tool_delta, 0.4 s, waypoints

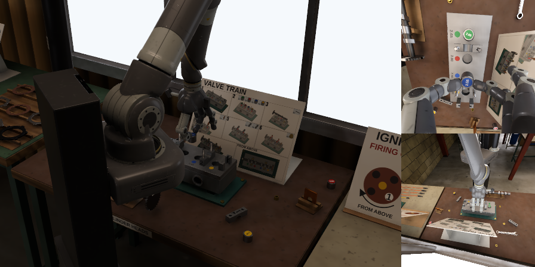R -27 893 1516, 0 100 0, 52 0 86, 21, tips 0 -25 159, 30 95 176, 0 20 161, -30 95 176. Base. Camera 1078, 0 51 86, 100 0 0

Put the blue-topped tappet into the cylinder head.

R472499532500500500485t500505498i500500500m500492496r500500500 B500500500
